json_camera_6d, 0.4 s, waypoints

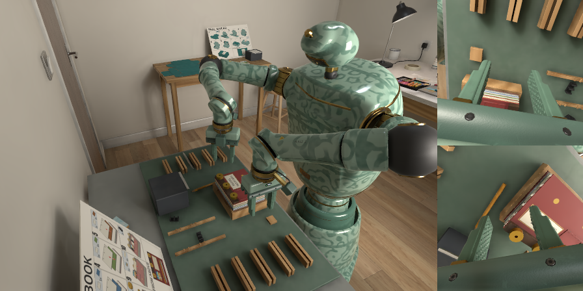R 17 46 976, 2 84 54, 97 11 -22, 50. L 121 177 770, 3 84 55, -91 24 -32, 50. Base. Camera 699, -2 -84 -54
{"right": {"position": [0.017, 0.046, 0.976], "rotation": [0.241, -0.525, 0.817, 0.970, 0.109, -0.217], "gripper": 0.050}, "left": {"position": [0.121, 0.177, 0.770], "rotation": [0.403, 0.493, -0.771, -0.915, 0.241, -0.324], "gripper": 0.050}, "base": [0.000, 0.000, 0.000]}

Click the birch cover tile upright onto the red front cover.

{"right": {"position": [-0.010, 0.018, 1.024], "rotation": [-0.320, -0.503, 0.803, 0.947, -0.194, 0.257], "gripper": 0.050}, "left": {"position": [0.121, 0.178, 0.770], "rotation": [0.403, 0.493, -0.771, -0.915, 0.241, -0.324], "gripper": 0.050}, "base": [0.000, 0.000, 0.000]}
